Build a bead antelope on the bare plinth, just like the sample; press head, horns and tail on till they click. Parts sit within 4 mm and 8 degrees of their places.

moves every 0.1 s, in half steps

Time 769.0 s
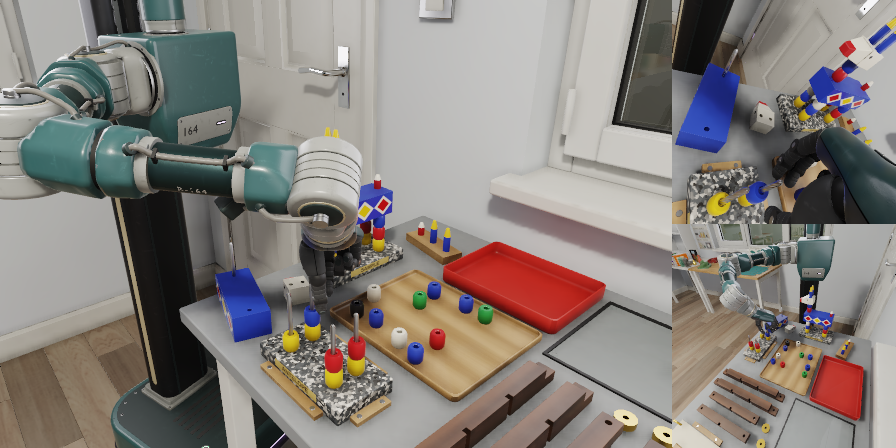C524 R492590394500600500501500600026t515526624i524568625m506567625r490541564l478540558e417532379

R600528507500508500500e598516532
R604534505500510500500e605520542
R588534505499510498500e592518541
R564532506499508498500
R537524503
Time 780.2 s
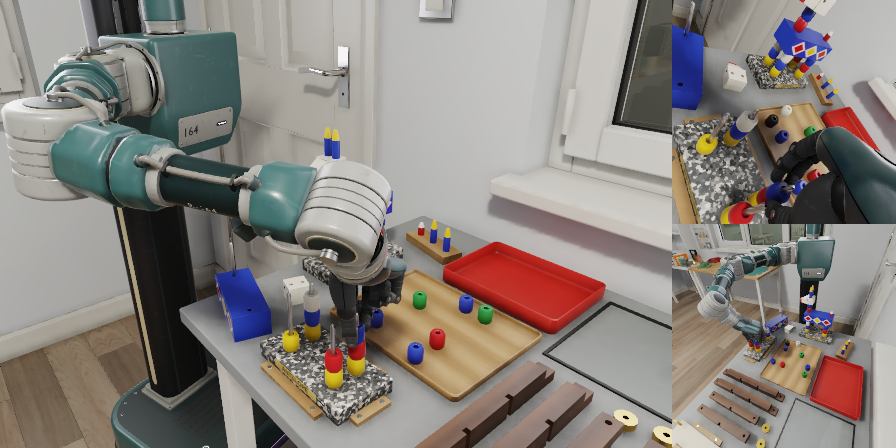C524 R501591376500600500525500597017t516531624i524563625m506563625r490542556l478542551e424534381

Rt500497500i500503500m500503500
Rt500497500i500503500m500503500
Rt500497500m500503500r500500503l500499503
Ri500502500r500499503
R500498504r500498507l501498506
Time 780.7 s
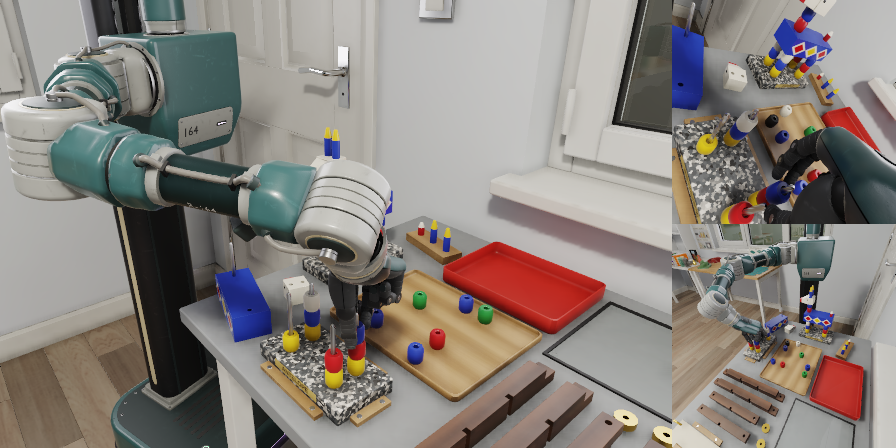C524 R501591376500600500525500597025t515527624i524567625m506567625r490541559l478541553e424533381

Rt500499500l500500504
Rr500500504
Rr500500502l500500502
Rr500500502
R499494503r500500502
R499476503l501500501
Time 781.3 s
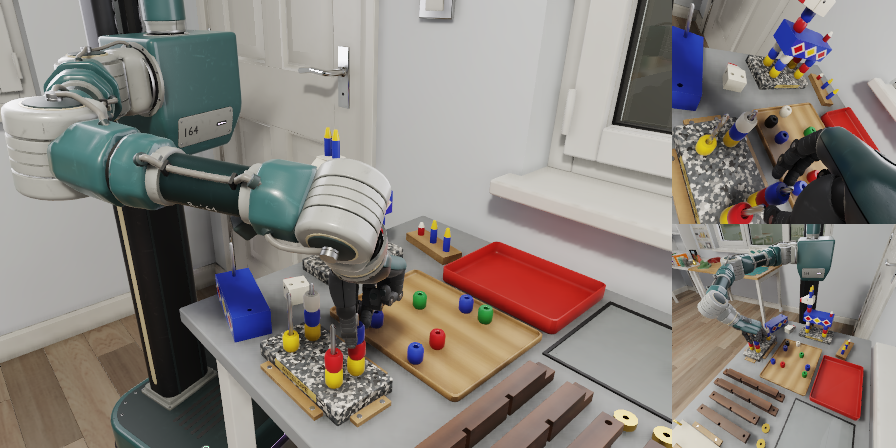C524 R501590376500600500525500597026t515526624i524567625m506568625r490540565l478540558e424533381

R502454504500502500500
R516444510500510500500e509470505
R535448519500518500500l500499501
R563472531500524500500
R583500541501528502500
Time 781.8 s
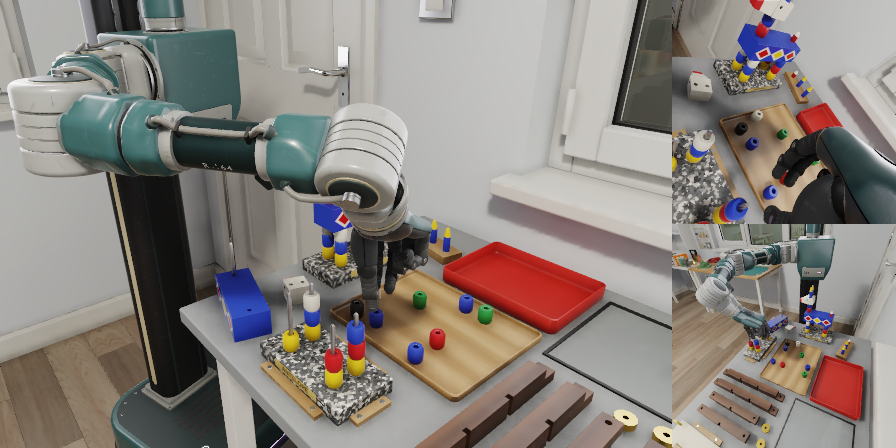C524 R508580379500600500535500594026t515526624i524567625m506568625r490540566l478539560e427528382

R592524548501530502500
R591534555500532500500e556516525
R582536563499532498500e542514520
R575536571499532498500e538512520
R567538579501530497500e531512519
